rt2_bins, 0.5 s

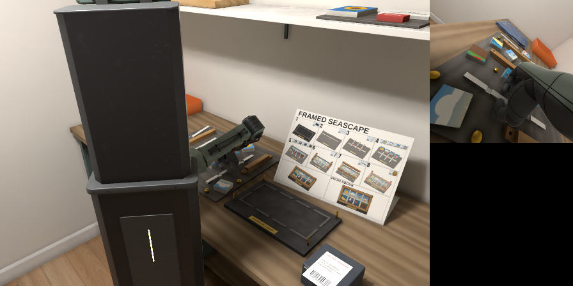R 349 -241 20, 0 -1 -100, 75 66 -1, 11, tips 22 35 129, 23 78 131, 8 52 90, -13 48 80. Base. Camera -825 -137 782, 88 -5 -47, -7 -100 -3

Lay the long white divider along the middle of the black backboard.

0 128 128 117 128 128 128 248 128 132 128 129 124 128 128 128 128 128 128 128 128 128 128
